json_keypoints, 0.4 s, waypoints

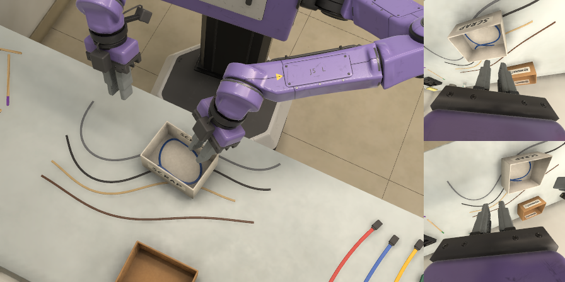R 427 -114 985, 34 20 -92, 13 96 26, 20. L 483 81 958, 32 -23 -92, 63 77 2, 20. Camera 846 187 1979, -36 -8 -93, -34 94 5
{"right": {"points": [386.8, -138.0, 1095.9, 424.8, -133.2, 980.4, 430.1, -94.9, 990.6]}, "left": {"points": [445.0, 108.7, 1067.9, 496.1, 96.2, 958.1, 470.7, 65.3, 957.2]}}

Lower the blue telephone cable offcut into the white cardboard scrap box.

{"right": {"points": [386.6, -137.5, 1095.9, 424.6, -132.9, 980.4, 430.0, -94.6, 990.7]}, "left": {"points": [424.8, 172.1, 1102.2, 472.2, 156.5, 991.2, 450.7, 122.8, 994.0]}}
